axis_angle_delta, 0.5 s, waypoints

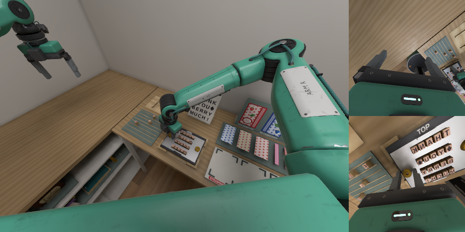R 454 -27 40, 0 0 -100, -81 -58 0, 32. L 644 413 299, 0 0 -100, 0 -100 0, 110. Camera 133 -8 563, 65 -8 -76, -12 -99 0

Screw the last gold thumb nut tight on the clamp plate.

right position: 0.0 0.0 0.0; rotation: 0.00 0.00 1.00 63.7
left position: 0.0 0.0 -0.1; rotation: 0.84 -0.53 0.09 0.1
